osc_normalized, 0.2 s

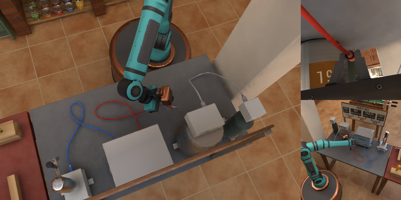R 507 -321 95, 51 57 -65, -74 67 0, 15. Camera 723 -667 1161, -25 26 -93, 59 80 7

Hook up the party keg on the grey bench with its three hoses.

[0.014, 0.037, 0.235, 0.005, -0.011, -0.238, 1.00]
